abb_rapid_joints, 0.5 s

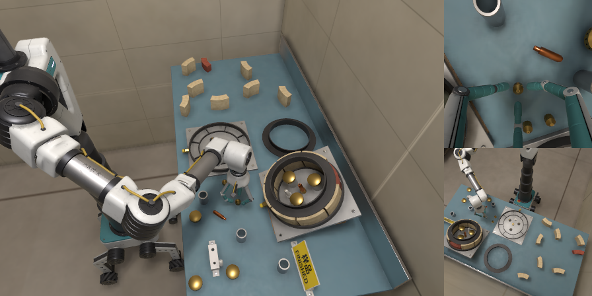R joints 65 43 -92 93 69 -73 -72, 573 -230 35, 0 0 -100, -59 81 0, 38, tips 0 -26 199, 22 13 199, -22 13 200. Torso joints 486. Base. Camera 448 -791 1086, 8 62 -78, 98 -18 -4
MoveAbsJ [64.7,42.9,-91.6,93.4,69.2,-72.9,-72.1], vmax, fine, tool0;
g_MoveTo 38.0;
Set_thumb [0.0,-25.6,199.4];
Set_index [21.8,12.8,199.2];
Set_middle [-22.0,12.6,199.6];
Set_torso [486.0];
Set_base [0.0,0.0,0.0];

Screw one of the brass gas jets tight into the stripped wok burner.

MoveAbsJ [63.1,41.9,-92.0,91.3,68.1,-71.2,-72.7], vmax, fine, tool0;
g_MoveTo 20.3;
Set_thumb [0.0,-15.7,199.4];
Set_index [15.4,9.5,199.2];
Set_middle [-13.5,7.5,199.6];
